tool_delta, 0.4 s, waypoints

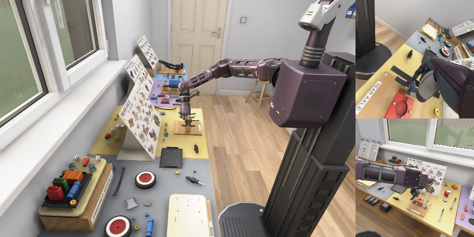R 87 645 1082, 18 98 6, -9 7 -99, 1, tips 15 28 91, 16 47 92, 5 36 57, -8 35 51, -18 33 46. Base. Camera 734, 2 50 86, 100 -3 0

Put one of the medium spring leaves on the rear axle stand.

R498501510500500500499t501504498i500498498m500500500r500500500l500500500 B500500500
